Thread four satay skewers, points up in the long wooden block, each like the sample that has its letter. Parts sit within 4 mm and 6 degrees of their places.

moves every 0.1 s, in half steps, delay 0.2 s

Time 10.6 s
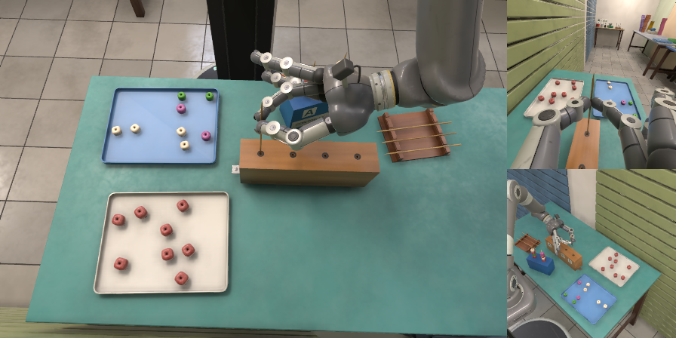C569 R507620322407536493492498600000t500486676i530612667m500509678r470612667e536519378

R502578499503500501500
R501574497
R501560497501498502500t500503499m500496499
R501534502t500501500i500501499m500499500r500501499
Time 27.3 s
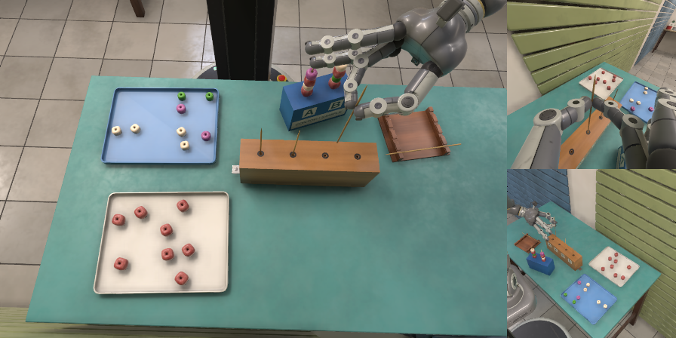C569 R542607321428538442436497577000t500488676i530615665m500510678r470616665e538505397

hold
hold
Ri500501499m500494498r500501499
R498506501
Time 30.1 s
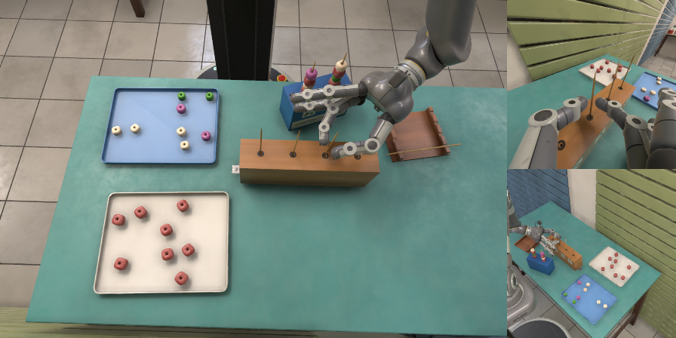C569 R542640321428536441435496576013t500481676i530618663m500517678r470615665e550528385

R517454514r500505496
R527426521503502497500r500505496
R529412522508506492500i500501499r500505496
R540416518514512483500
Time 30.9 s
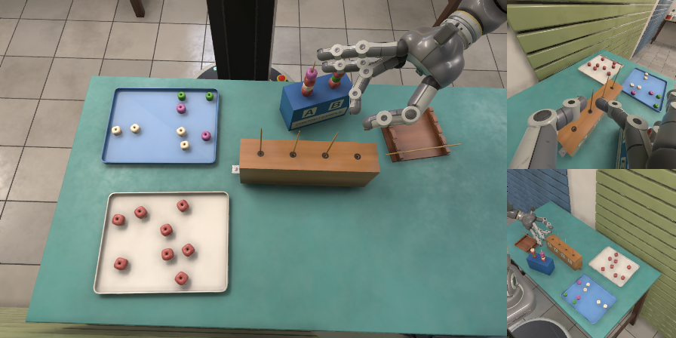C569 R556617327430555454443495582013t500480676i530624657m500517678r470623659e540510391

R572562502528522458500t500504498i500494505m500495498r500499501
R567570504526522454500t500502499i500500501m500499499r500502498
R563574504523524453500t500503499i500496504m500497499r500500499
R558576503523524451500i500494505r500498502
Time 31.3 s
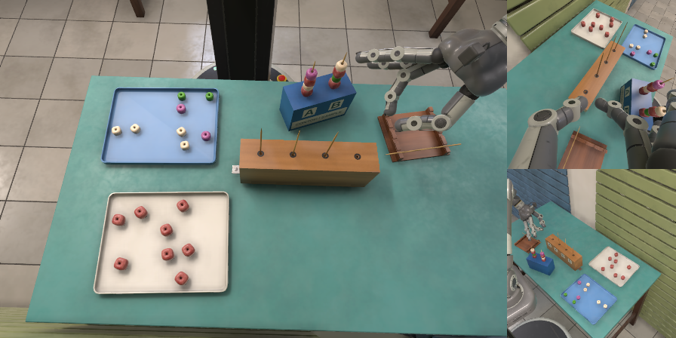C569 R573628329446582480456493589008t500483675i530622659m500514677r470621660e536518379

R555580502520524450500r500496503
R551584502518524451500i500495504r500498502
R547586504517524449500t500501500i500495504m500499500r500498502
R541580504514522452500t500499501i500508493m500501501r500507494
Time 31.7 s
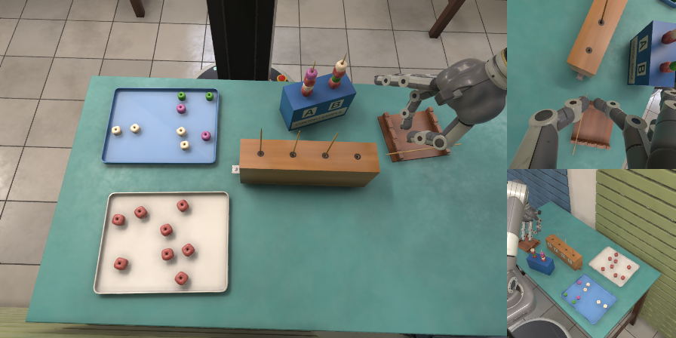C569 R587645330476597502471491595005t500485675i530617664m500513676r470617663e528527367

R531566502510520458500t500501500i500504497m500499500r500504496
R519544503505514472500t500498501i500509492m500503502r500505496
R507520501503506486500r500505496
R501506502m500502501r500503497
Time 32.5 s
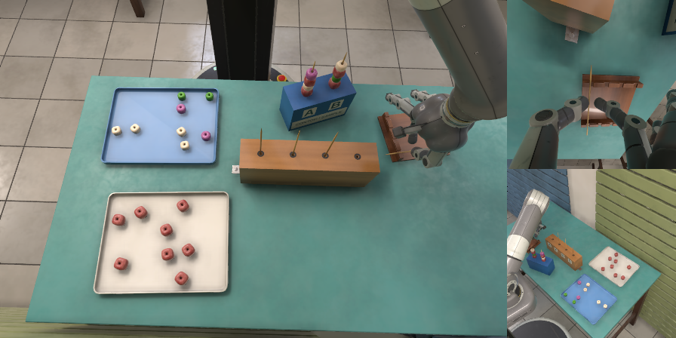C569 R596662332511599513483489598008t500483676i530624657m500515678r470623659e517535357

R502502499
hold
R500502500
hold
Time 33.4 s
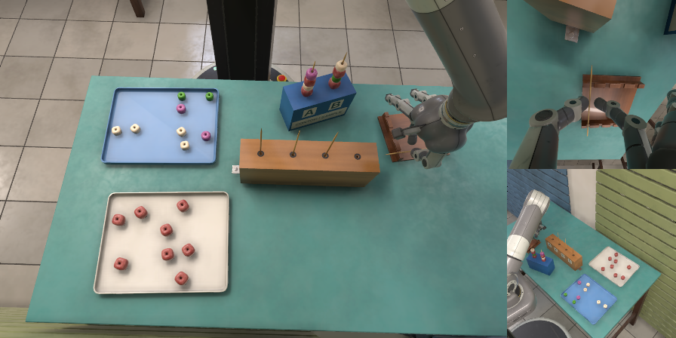C569 R596665332511598513483489598008t500483676i530625657m500515678r470625657e517538356

R500516500t500505500m500495500
R500504500
Rt500505500m500495500
Rt500501499m500498499
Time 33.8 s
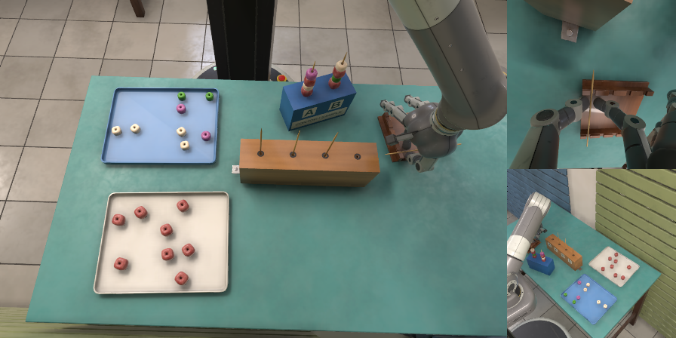C569 R597670332512598513482489598002t500486676i530625657m500511678r470625657e518540355

Rt500502499i500496504m500495498r500496503
R500494500i500494505m500495497r500493506
R500468500499496507500t500504499i500493506m500494498r500493506
R497438499496490517500i500492506r500492506
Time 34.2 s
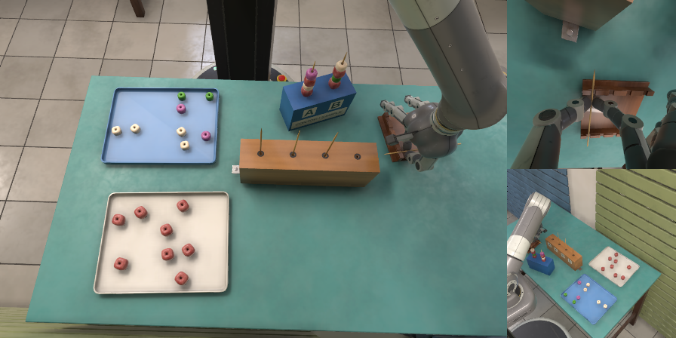C569 R596669332512598513482489598000t500487676i530623658m500510678r470622659e518540355

R496420500492482532500i500492506r500493505
R493412499488476542500i500492506r500494504
R490410498484474548500i500494504r500494504
R486410497480472550500
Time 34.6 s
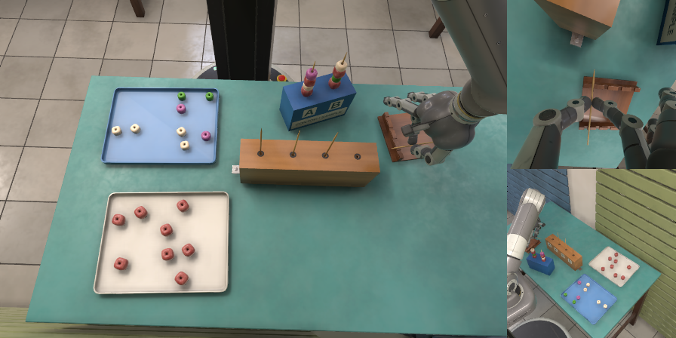C569 R595656331494599509474490596000t500488676i530614666m500510678r470613666e527531364

R481410497479472548500
R474414496477474549500
R469416494473474549500
R465420493472474547500
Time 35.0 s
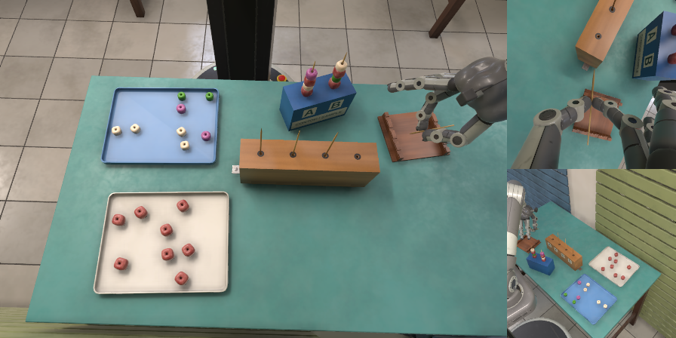C569 R591636330461591490457492590000t500488676i530609669m500510678r470609669e542525378

R457422492470476546500
R452426490467476545500
R445430489466474543500
R438438487465474541500
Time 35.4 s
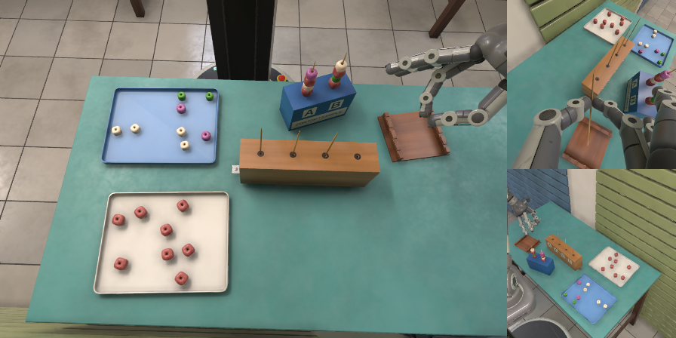C569 R582618328439569462443494582000t500488676i530609669m500510678r470608669e548518392

R428450483463476540500e507480541
R425468482462478538500
R436500484466480532500
R454524489473484524500
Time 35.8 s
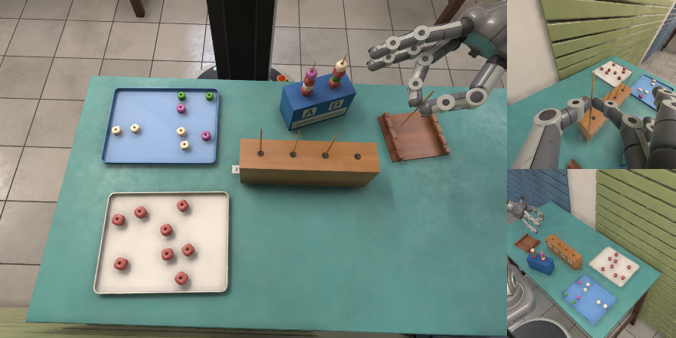C569 R567605324433537435429496570000t500488676i530609669m500510678r470608669e549512401

R476522495484492513500
R493508499493498505500
hold
R498500501
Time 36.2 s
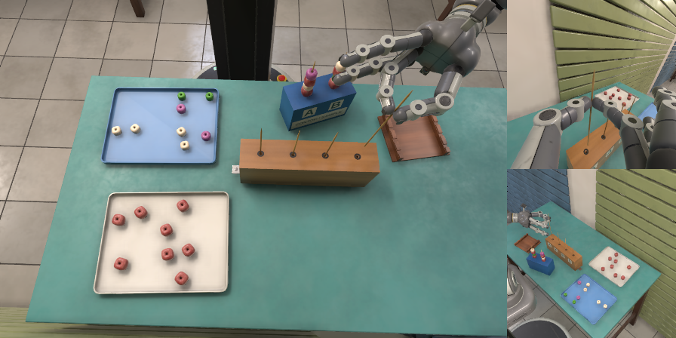C569 R559607321437516424423497564000t500488676i530609669m500510678r470608669e553516403

R498502501
R497514499
R499524498
R501530497
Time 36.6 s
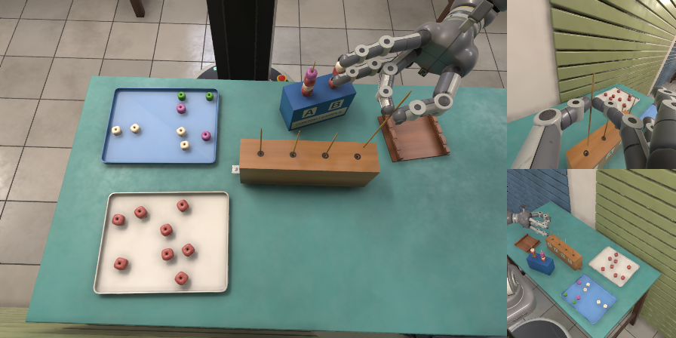C569 R559608321436516424423497564000t500488676i530609669m500510678r470608669e554517402

R499530498
R497528499
R500526500
R500522500
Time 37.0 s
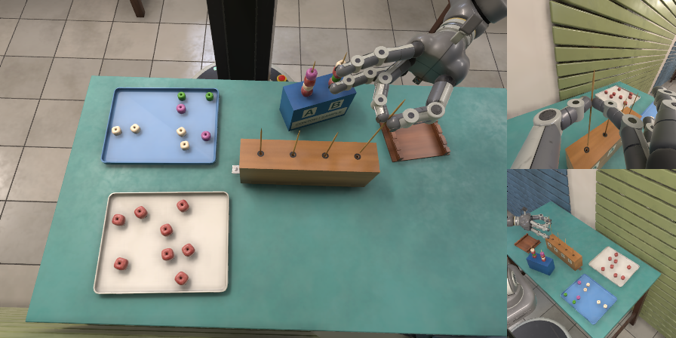C569 R559614321436515425423496564000t500488676i530609669m500510678r470608669e557521400

R500518500
R498526501
R499544503e513532484
R501564502e519550479
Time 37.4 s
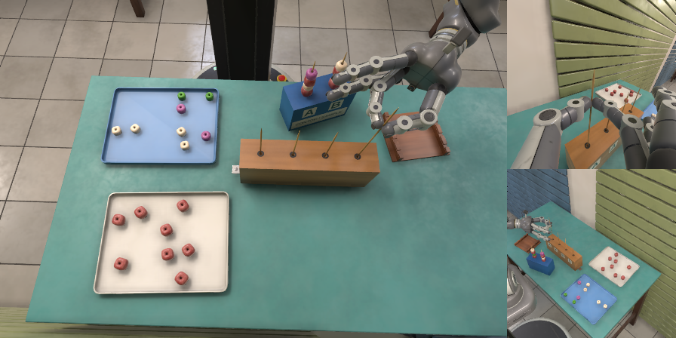C569 R559619321436516425423497564000t500488676i530609669m500510678r470608669e559525399

R499576503497498499500e524562481
R499574503
R499560503t500503499i500499500m500496498
R498534501500500500500t500501500m500499500
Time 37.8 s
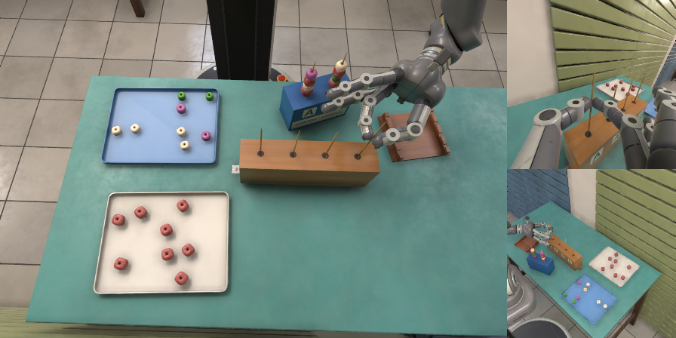C569 R559634321437515424423497564000t500488676i530609669m500510678r470608669e563538395

R500510500t500499500i500501500m500501500
Rt500498500i500501500m500502500
Rt500496500m500503500
Rt500495500m500504500
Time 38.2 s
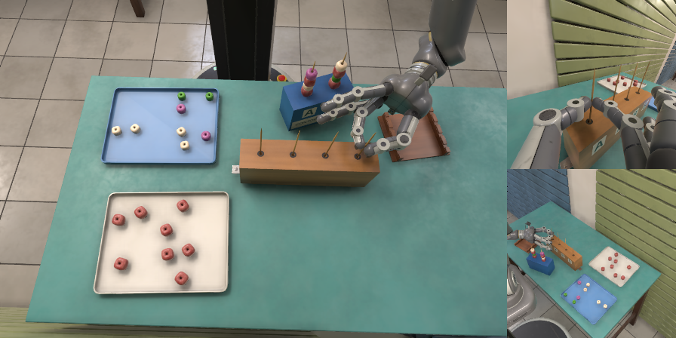C569 R559640321436514424423498564001t500487676i530609669m500511679r470608669e565542395

Rt500495500i500507495m500505500r500508495
Ri500511492r500512492
Ri500512491r500512491
Ri500509493r500508493
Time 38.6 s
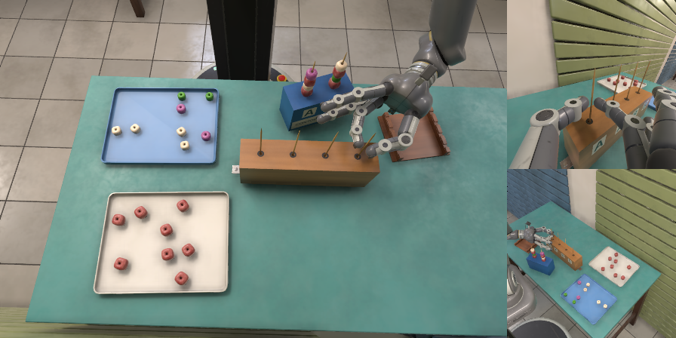C569 R559640321437514424423498564010t500482676i530612667m500516678r470613666e565541395

R500494500t500497500i500506495m500503500
R500466500t500489500m500511500r500505496
R498434501m500510500
R496410500501504497500
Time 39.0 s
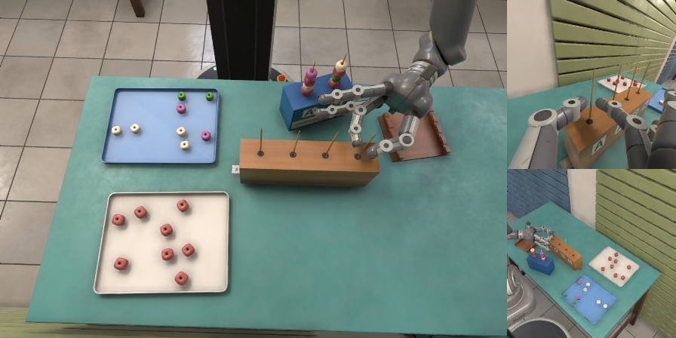C569 R559639321437514424423497564015t500480676i530623658m500518678r470620661e564539395

R487402495505510496500e456420508
R458416483510524489500e437422486
R428434470518536481500
R412452462521542478500
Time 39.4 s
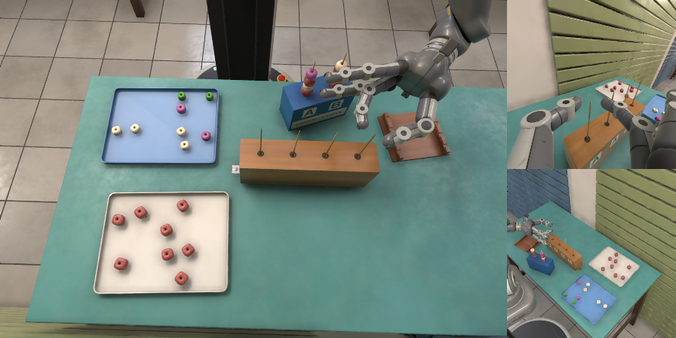C569 R557620321433519428426498568033t500471676i530624657m500527678r470625657e554522396

R405466460518544475500
R403478461515544474500
R402484459514544472500
R399490458513544470500
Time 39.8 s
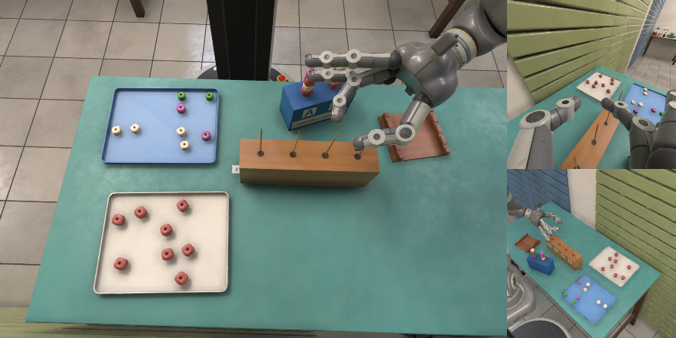C569 R537610313420540456451498587034t500470676i530624657m500527678r470625657e537511387

R398498459511542469500
R398506461506542469500
R398510461504542470500
R398518461502542469500
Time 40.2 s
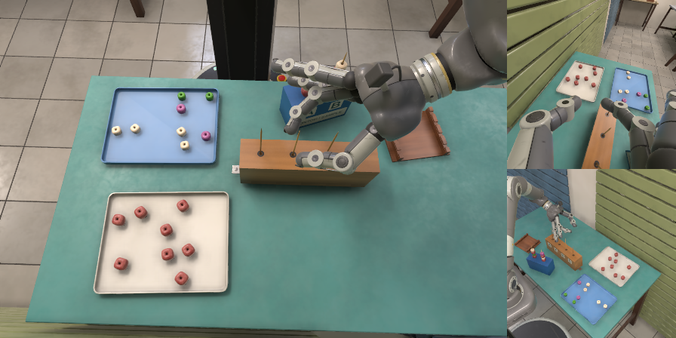C569 R514610305422561487482497598034t500470676i530624657m500527678r470625657e521509378

R399526463499542468500e414512456
R400532465497542468500e410516458
R403538466494542470500
R408550468491542469500
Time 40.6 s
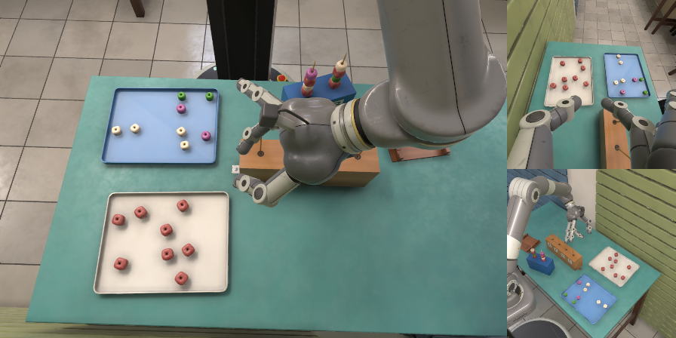C569 R493615297438578512514496599034t500470676i530624657m500527678r470625657e503512367

R414556472489542470500
R419564474486542471500
R424572476484542472500
R432580479482540473500
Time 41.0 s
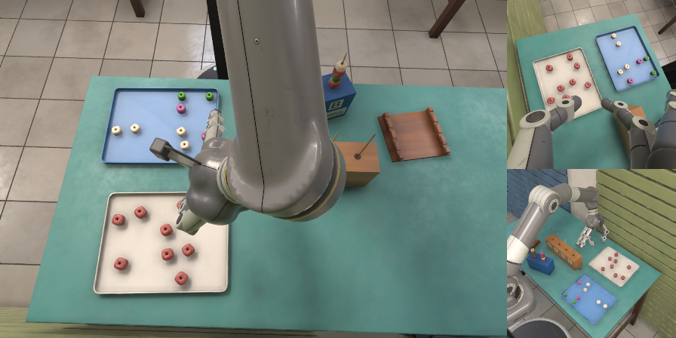C569 R473627290463590523545496589034t500470676i530624657m500527678r470625657e484519360

R440586482478540475500
R449592487476542475500
R458594490475542478500
R469588494475538482500
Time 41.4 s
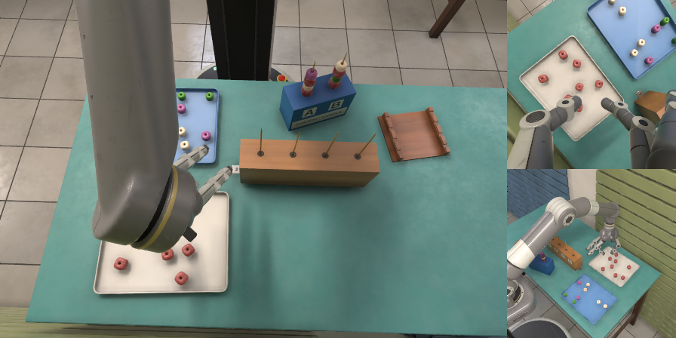C569 R459645285489598518571495570034t500470676i530624657m500527678r470625657e466528357

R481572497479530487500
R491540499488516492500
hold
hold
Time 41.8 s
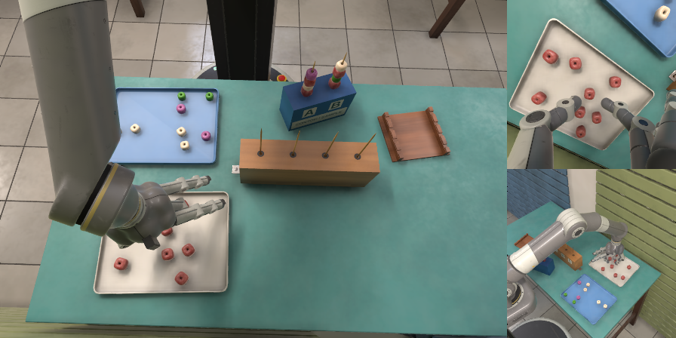C569 R452662283504600504587495550034t500470676i530624657m500527678r470625657e456532358

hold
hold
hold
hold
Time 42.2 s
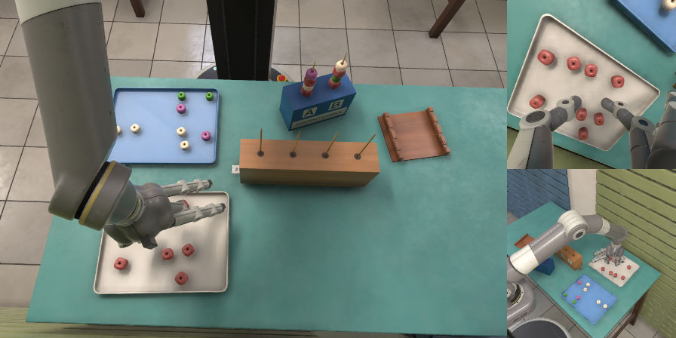C569 R453663283504600503587495550034t500470676i530624657m500527678r470625657e456532358

R500502504500512500500
R497502508500524500500
R495500509500530500500
R495498509498534501500
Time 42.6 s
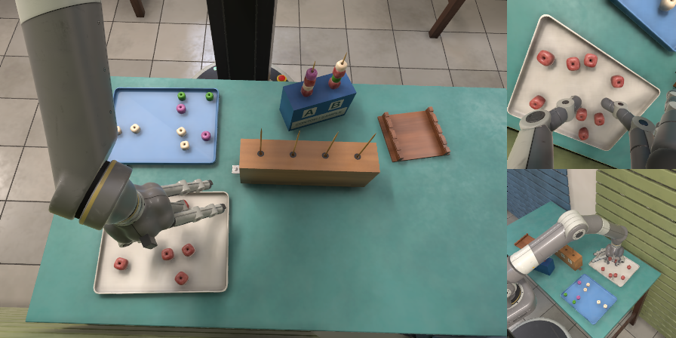C569 R452663284504600503590495544034t500470676i530624657m500527678r470625657e456531358

R494500511500536500500
R494500511500536500500
R493500509500536500500
R494500511500536500500
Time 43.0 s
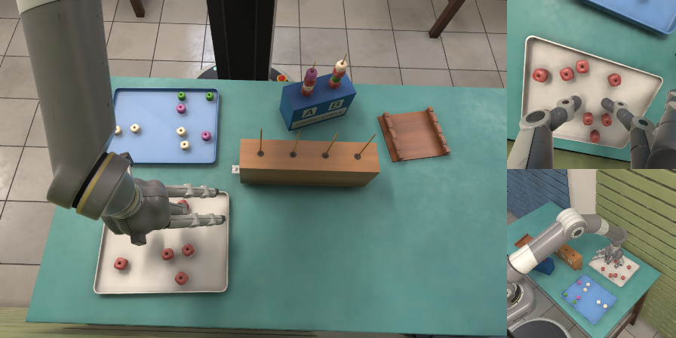C569 R451663286505600501598495519034t500470676i530624657m500527678r470625657e457529359

R496498511500534500500
R493498509500534500500
R493500509500536500500
R494500511500536500500
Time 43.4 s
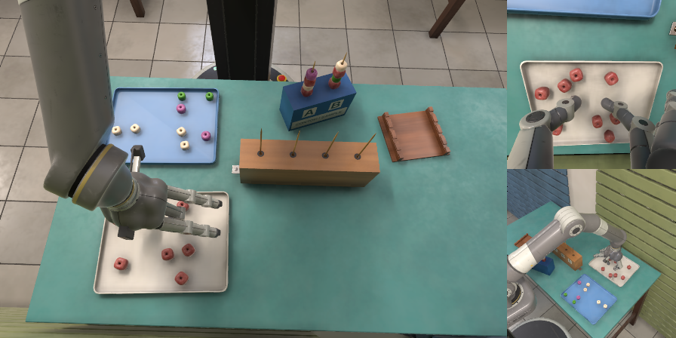C569 R450663288505600500599495491034t500470676i530624657m500527678r470625657e459527360

R496500511500536500500
R496500511500536500500
R493500509500536500500
R493500509500536500500
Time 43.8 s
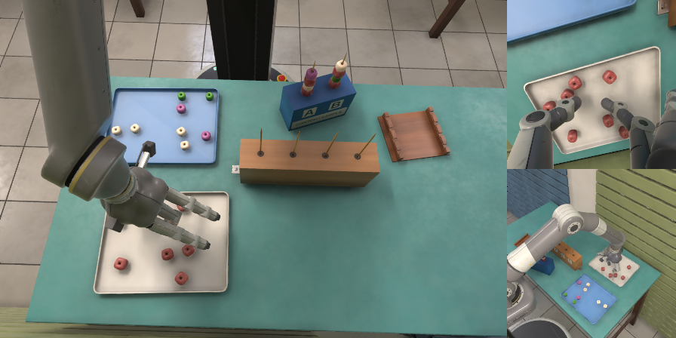C569 R449663290505600498593495463034t500470676i530624657m500527678r470625657e461525361

R494500511501534502500
R496500511500534500500
R494500511500536500500
R493498509500536500500e522494499
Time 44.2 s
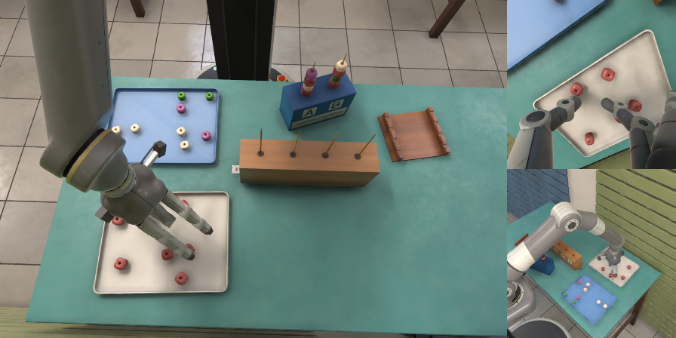C569 R447663292504600497579495439034t500470676i530624657m500527678r470625657e463523361

R495498509500536500500e522494499
R496500511500536500500
R494500511500534500500
R494500511500534500500
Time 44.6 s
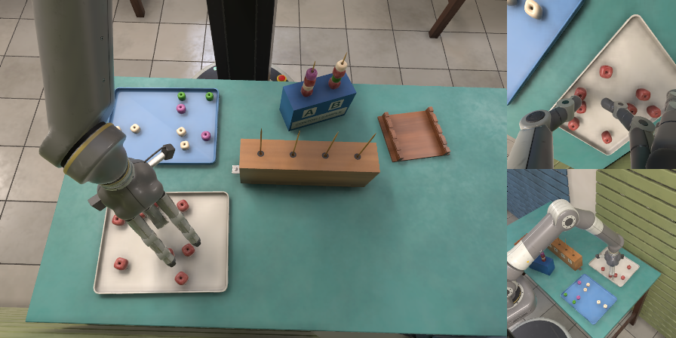C569 R446663294503600496558495419034t500470676i530624657m500527678r470625657e467521361

R495500509501530502500
R496500506501524502500
R497500503500514500500
hold
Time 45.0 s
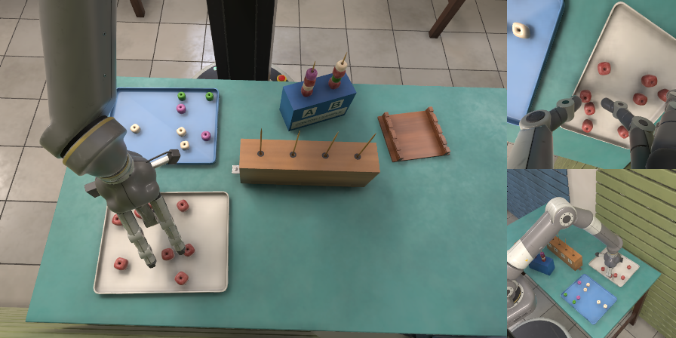C569 R445663296501600496537495407034t500470676i530624657m500527678r470625657e470521361

hold
hold
hold
hold
R500498500
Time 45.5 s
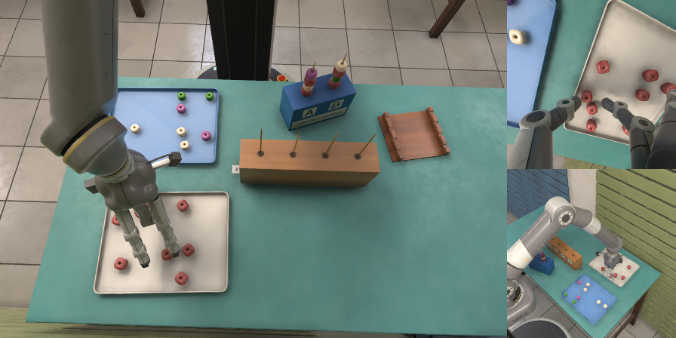C569 R445663297501600495533495406034t500470676i530624657m500527678r470625657e470521361

hold
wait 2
R499502503500490500500
R498502505500478500500
R494504507500472500500
